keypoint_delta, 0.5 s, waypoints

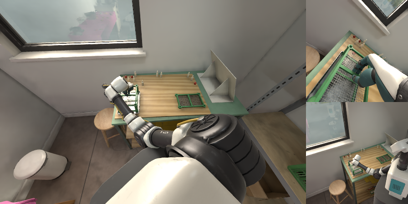R -193 581 530, 2 100 1, -2 0 100, 6, tips 16 35 124, 24 56 126, 7 57 125, -11 42 57, -22 41 52. Base. Head -40 52. Camera 705, 0 79 62, 100 0 0

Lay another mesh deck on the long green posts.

R500502504499499505500499493t501508498i499494498m500497499r500500500l501499500 B500500500
